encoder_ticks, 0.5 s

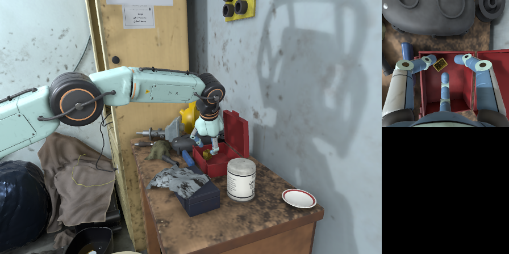R joints -30 52 35 18 67 34, 612 443 740, 2 46 -89, 98 -18 -6, 42, tips 0 -29 146, 25 15 147, -25 14 147. Torso joints 14. Camera 563 -358 1084, -2 95 -32, 100 1 -4
1709,2640,2451,2247,2806,2436,42,0,-29,146,25,15,147,-25,14,147,14

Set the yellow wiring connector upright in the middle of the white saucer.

1711,2653,2468,2252,2777,2424,42,0,-29,146,25,15,147,-25,15,147,14
